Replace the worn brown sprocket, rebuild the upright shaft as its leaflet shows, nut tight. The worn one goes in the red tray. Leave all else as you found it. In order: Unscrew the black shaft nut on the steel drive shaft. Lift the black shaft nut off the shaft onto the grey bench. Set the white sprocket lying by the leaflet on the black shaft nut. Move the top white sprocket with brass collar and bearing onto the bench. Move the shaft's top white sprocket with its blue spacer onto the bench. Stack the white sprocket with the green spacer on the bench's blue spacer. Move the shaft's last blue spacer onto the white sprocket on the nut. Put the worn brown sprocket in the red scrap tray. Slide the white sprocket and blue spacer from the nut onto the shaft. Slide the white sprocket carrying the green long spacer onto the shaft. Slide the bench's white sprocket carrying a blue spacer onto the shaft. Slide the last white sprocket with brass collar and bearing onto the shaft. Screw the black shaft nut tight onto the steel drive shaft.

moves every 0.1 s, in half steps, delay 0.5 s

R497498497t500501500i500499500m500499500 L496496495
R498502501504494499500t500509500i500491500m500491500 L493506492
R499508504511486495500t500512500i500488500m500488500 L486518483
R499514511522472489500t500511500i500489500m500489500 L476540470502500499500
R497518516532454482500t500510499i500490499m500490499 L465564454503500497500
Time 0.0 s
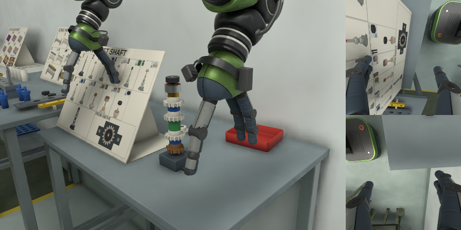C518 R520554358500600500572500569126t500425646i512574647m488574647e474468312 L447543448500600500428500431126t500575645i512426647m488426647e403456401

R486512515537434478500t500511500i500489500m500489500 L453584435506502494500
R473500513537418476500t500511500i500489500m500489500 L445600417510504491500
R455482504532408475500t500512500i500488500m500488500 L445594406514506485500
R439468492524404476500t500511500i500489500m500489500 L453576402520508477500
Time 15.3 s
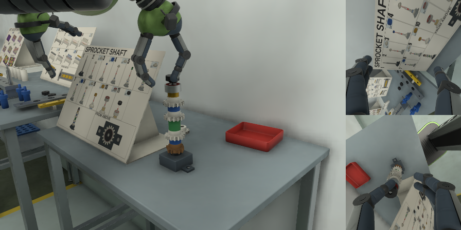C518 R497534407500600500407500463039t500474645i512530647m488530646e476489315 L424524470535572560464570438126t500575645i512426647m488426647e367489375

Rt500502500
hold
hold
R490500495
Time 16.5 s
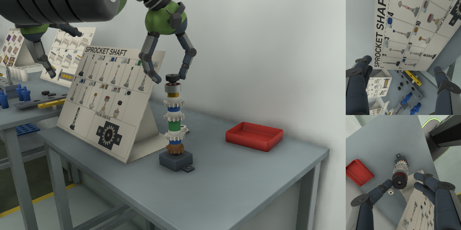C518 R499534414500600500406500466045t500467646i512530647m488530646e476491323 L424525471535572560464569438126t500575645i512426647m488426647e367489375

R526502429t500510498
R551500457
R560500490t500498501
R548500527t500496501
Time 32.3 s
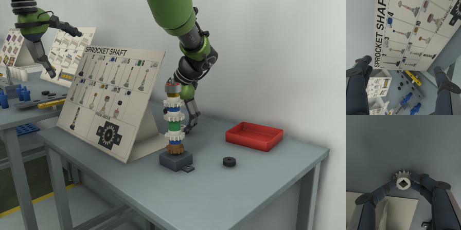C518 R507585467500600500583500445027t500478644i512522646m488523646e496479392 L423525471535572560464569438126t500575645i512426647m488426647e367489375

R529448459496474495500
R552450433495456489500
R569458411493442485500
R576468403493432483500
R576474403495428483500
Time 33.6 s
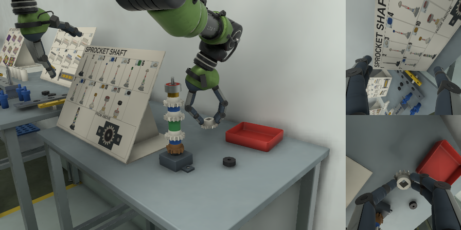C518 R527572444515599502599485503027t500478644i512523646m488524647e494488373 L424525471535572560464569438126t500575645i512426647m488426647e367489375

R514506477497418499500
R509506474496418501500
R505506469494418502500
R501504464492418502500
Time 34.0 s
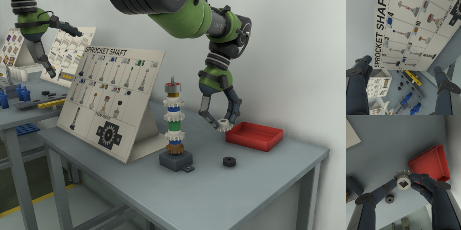C518 R534571436518598510586480546027t500478644i512523646m488524647e494489369 L424525471535572560464569438126t500575645i512426647m488426647e367489375

R498504459490420503500
R496502453488422502500
R492502448485424500500
R488500443484424501500
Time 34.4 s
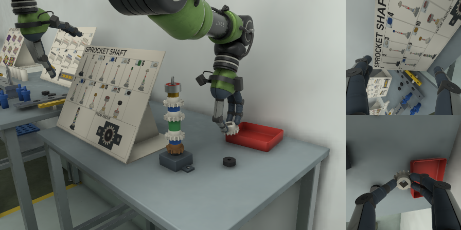C518 R537572432512598517557479580027t500478644i512523646m488524647e493489368 L424525471535572560464569438126t500575645i512426647m488426647e367489375

R484500436481426500500
R484498434480428498500
R483498440482438495500
R487498452486452494500
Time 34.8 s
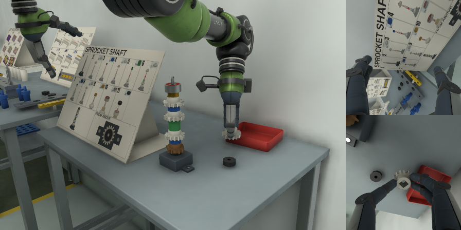C518 R537573426503599516516484597027t500478644i512523646m488524647e492490365 L424525471535572560464569438126t500575645i512426647m488426647e367489375

R490498469491470497500
hold
hold
hold
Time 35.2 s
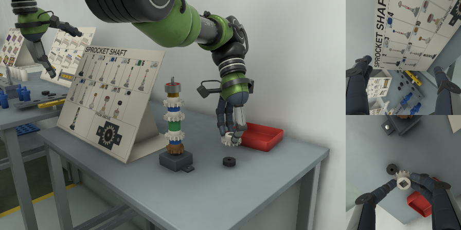C518 R535573416498600507475493597027t500478644i512523646m488524647e487492359 L424525471535572560464569438126t500575645i512426647m488426647e367489375

hold
hold
R497506497502500499500
R495516497504500499500
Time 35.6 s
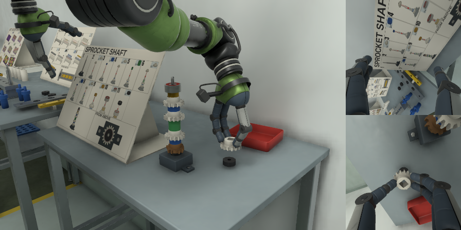C518 R534573410499600500455500589027t500478644i512523646m488524647e483493354 L424525471535572560464569438126t500575645i512426647m488426647e367489375

R495532497
R496542499506500498500
R496540499
R497532499
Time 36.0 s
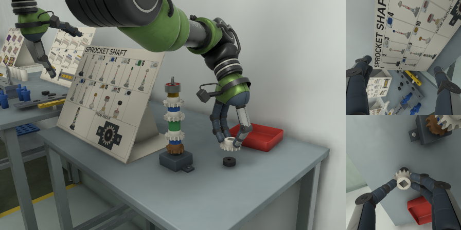C518 R534573410500600500454500589027t500478644i512523646m488524647e483493354 L424525471535572560464569438126t500575645i512426647m488426647e367489375

R497518499
hold
hold
hold
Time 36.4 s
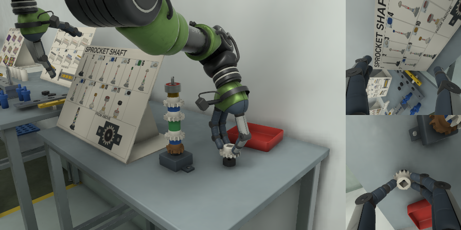C518 R533578410500600502454498589027t500478644i512523646m488524647e483493354 L424525471535572560464569438126t500575645i512426647m488426647e367489375

hold
Ri500476491
R500498500t500523490i500480493m500479493
Rt500510497i500491497m500490497
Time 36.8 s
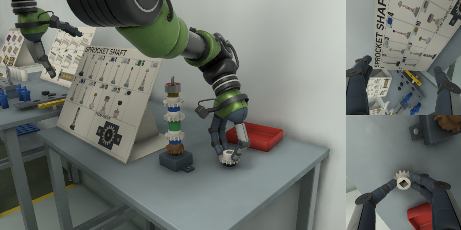C518 R533581410500600503454498589027t500478644i512523646m488524647e484493355 L424525471535572560464569438126t500575645i512426647m488426647e367489375

Rt500497501i500502500m500501500
Rt500493501i500504500m500504500
Rt500492501i500505500
Rt500493501
Rt500498501
R499492498t500496500i500505500m500505500
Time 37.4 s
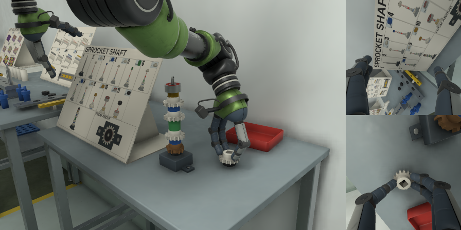C518 R533581410500600503454498589027t500478644i512523646m488523647e484493355 L424525471535572560464569438126t500575645i512426647m488426647e367489375

R499480498
R495456497500498500500
R489428499500490500500
R479402500500480500500
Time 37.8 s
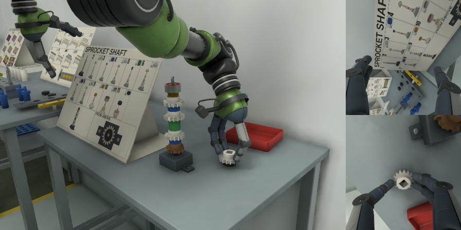C518 R533581410500600503454498589038t500471645i512527646m488527647e484493355 L424525471535572560464569438126t500575645i512426647m488426647e367489375

R467384502498470501500
R459372502498462501500
R455368504498458501500
R453370504498456501500
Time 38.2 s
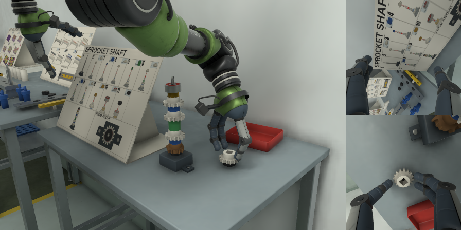C518 R533578410500600503454498589046t500468645i512531646m488531647e483493354 L424525471535572560464569438126t500575645i512426647m488426647e367489375

R451374505498454501500
R451384505498452501500
R451398503498452501500
R451416503498452501500
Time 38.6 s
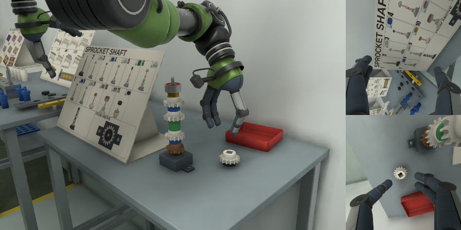C518 R529561410500600503442498581047t500468645i512531646m488532647e479494347 L424525471535572560464569438126t500575645i512426647m488426647e367489375

R451434505500452500500
R449452505499450498500
R451470505499452498500
R451484505499452498500
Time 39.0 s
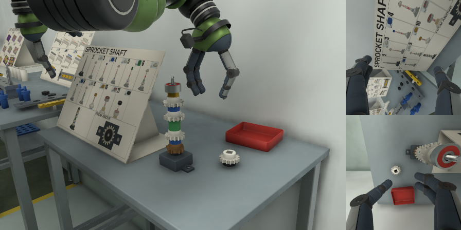C518 R522541411500600502423499564047t500468645i512531646m488532647e477494342 L424525471535572560464569438126t500575645i512426647m488426647e367489375

R451494505500452500500
R453504504500454500500
R455518504500456500500
R463536503500464500500
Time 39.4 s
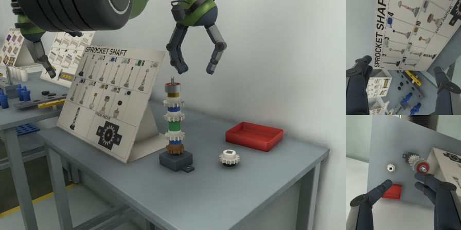C518 R514529412500600501409499541047t500468645i512531646m488532647e476493338 L424525471535572560464569438126t500575645i512426647m488426647e367489375

R477554501
R489566499
R496572499
R500568500
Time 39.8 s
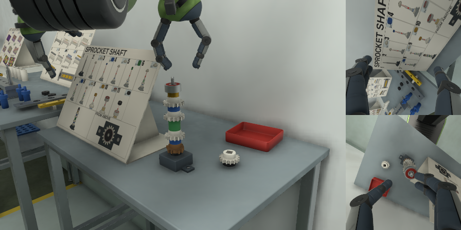C518 R506527413500600500401500516047t500468645i512531646m488532647e476493333 L423525471535572560464569438126t500575645i512426647m488426647e367489375

R499558498
R499540498
R499524498500500500500
hold
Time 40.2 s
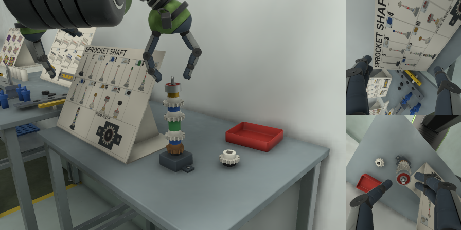C518 R501535414500600500400500500047t500468645i512531646m488532647e476492329 L423525471535572560464569438126t500575645i512426647m488426647e367489375

hold
hold
hold
R499498498t500508500i500492500m500491500
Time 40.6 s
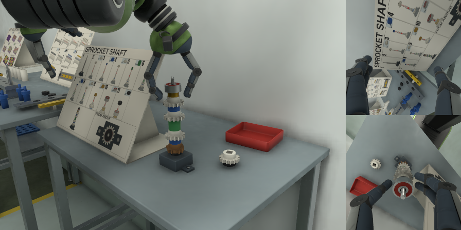C518 R501545414500600500400500500047t500468645i512531646m488532647e476492328 L424525471535572560464569438126t500575645i512426647m488426647e367489375

R500496500t500512500i500488500m500487500
Rt500512500i500488500
Rt500508500m500496499
R501500497t500508497i500495498m500493497
Rt500518492i500486495m500484494
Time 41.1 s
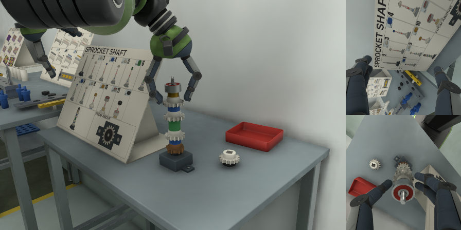C518 R501546414500600500400500500047t500468645i512531646m488532647e476492328 L423525471535572560464569438126t500575645i512426647m488426647e367489375

Rt500525488i500480492m500478492
Rt500520492i500484494m500482494
Rt500520492i500483494
R499498498m500481494
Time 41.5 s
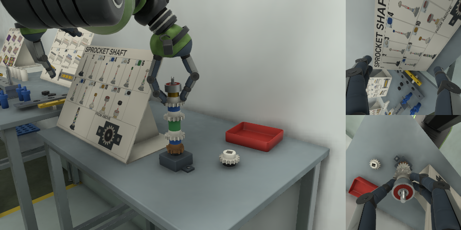C518 R501546414500600500400500500028t500477646i512522647m488523647e476492328 L423525471535572560464569438126t500575645i512426647m488426647e367489375

R499490498
R499474498
R499446498t500522491i500482494m500480493
R499420498t500524489i500479492m500478492
R501402496
R503398491
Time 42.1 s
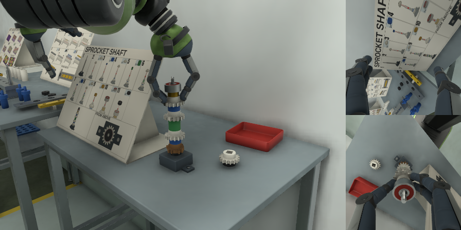C518 R502546414500600500400500500028t500478645i512523647m488523647e476492328 L423525471535572560464569438126t500575645i512426647m488426647e367489375

R512424471t500527487i500477491m500475490
R522462449t500528486
R531516432
R536560422
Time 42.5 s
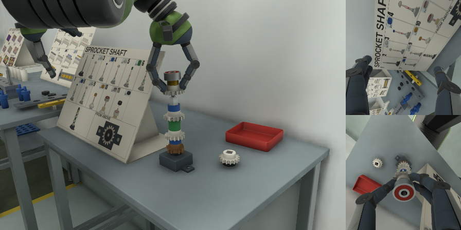C518 R502537414500600500400500500028t500478645i512523647m488523647e476492328 L424525471535572560464569438126t500575645i512426647m488426647e367489375

R534596427
R528616437
R522628449
R518632457
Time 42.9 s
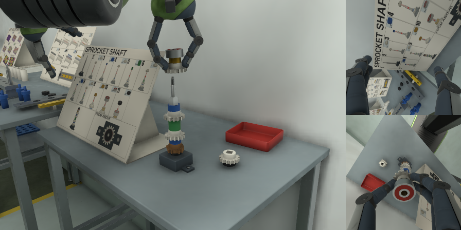C518 R504526409500600500400500500028t500478645i512523647m488523647e476492327 L424525471535572560464569438126t500575645i512426647m488426647e367489375

R515634462
R516634464
R515628466
R513616469
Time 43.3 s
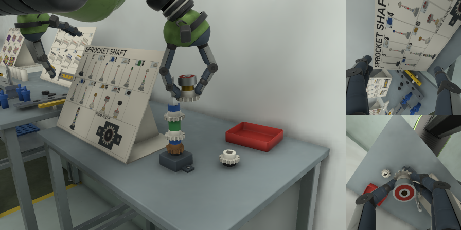C518 R510541398500600500400500500028t500479645i512523647m488523647e470489316 L424524470535572560464569438126t500575645i512426647m488426647e367489375

R509590476
R507562483
R503534491
hold
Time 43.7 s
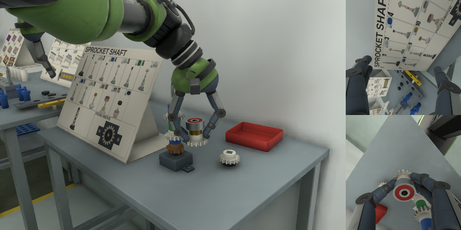C518 R513563392500600500400500500028t500479645i512523647m488523647e467487313 L423525471535572560464569438126t500575645i512426647m488426647e367489375

hold
hold
R499498498
hold
